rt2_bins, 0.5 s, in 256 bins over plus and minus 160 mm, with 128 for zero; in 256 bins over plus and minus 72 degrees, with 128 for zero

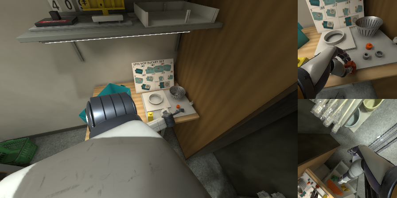R 304 -328 214, 33 86 -40, 19 -47 -86, 96, tips 15 -12 123, 21 106 124, 4 106 125, -13 107 122, -28 104 102. L 444 373 43, 45 -4 -89, -9 -100 0, 18, tips 15 -30 124, 24 -65 125, 6 -62 125, -10 -40 66, -21 -39 60. Base. Head 62 49. Camera 87 69 753, 31 58 -76, 88 -47 0

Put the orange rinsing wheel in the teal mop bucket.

0 128 128 128 128 128 128 0 128 128 128 128 128 128 128 128 128 128 128 128 128 128 128 127 129 142 128 128 128 218 128 129 128 128 133 128 128 128 128 128 128 128 128 128 128 128 128 128 128 128
